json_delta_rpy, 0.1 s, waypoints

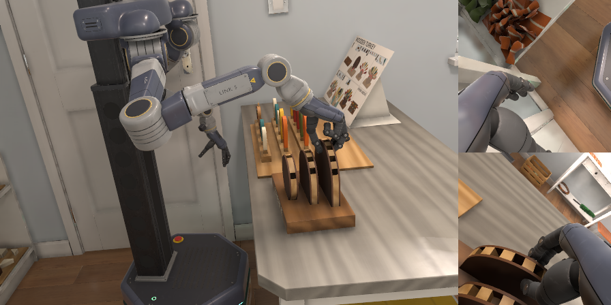R 543 -356 912, 4 -3 -100, 97 22 3, 15, tips 16 29 124, 24 60 125, 6 59 125, -10 43 56, -22 42 50. L 92 359 563, -42 0 -91, -91 0 42, 96, tips 15 12 123, 21 -106 124, 4 -106 125, -13 -107 122, -28 -104 102. Base. Camera 470 -1275 1310, -17 90 -40, 99 13 -11

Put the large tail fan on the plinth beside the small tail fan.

{"right": {"position": {"x": -0.2, "y": -0.9, "z": -4.1}, "rotation": {"roll": -0.6, "pitch": 0.1, "yaw": 0.0}, "grip": 0.02, "thumb": {"thumb_x": 0.9, "thumb_y": 0.0, "thumb_z": 0.0}, "index": {"index_x": 0.0, "index_y": -1.0, "index_z": 0.0}, "middle": {"middle_x": 0.0, "middle_y": -1.0, "middle_z": 0.0}, "ring": {"ring_x": -0.1, "ring_y": -0.6, "ring_z": 0.3}, "little": {"little_x": 0.5, "little_y": -0.4, "little_z": 0.3}}, "left": {"position": {"x": -0.1, "y": 0.1, "z": -0.1}, "rotation": {"roll": -0.1, "pitch": -0.2, "yaw": 0.0}}, "base": {"forward": 0.1, "left": 0.5, "turn_left": 0.0}}
